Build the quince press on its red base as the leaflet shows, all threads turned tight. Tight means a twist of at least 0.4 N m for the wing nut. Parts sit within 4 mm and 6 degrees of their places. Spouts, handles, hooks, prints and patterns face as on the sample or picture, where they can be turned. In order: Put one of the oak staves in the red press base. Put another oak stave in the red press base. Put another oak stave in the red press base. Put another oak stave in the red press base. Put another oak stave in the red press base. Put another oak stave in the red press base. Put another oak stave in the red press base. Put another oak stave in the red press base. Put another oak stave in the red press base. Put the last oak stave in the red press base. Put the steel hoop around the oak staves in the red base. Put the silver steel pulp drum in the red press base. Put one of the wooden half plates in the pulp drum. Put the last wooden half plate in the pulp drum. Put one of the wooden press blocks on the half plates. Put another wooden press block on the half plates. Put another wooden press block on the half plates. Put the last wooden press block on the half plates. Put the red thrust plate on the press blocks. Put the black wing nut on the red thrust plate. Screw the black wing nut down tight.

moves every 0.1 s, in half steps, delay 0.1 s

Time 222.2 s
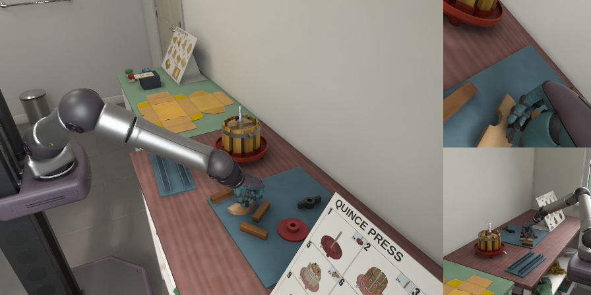C531 R507670448500600500576500566006t515534624i523553625m506558625r490540563l479539557e412573422

R500414546500506500500l500500498
R501406574500510500500t500508498i499497499r500500497l500500498
R503410594500512500500t500509498m500494498l500501498
R504418608500514500500t500510497i499496498m500493497r500501497l500501498
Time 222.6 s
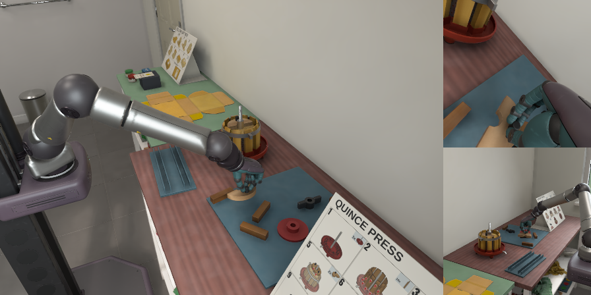C531 R507658454500600500578500563005t515535624i523553625m506558625r490540560l479539554e410565428

R505426616500516500500t500511497l500501498
R505434620500516500500
R505440622500516500500r499501499l500501499
R505444622500516500500
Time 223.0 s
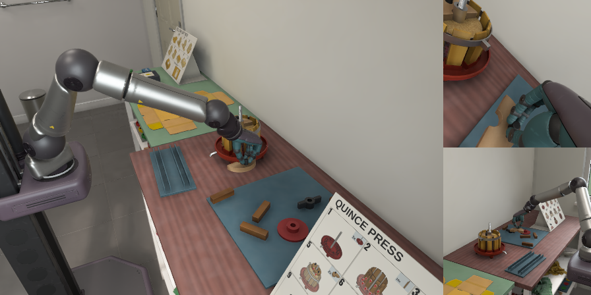C531 R509645473500600500583500556005t515535624i523552624m507557625r490541557l479541552e409555443

R505446622500516498500
R505450620500516498500i500496499r500501499l500501499
R505454618500516500500
R505460616500516500500
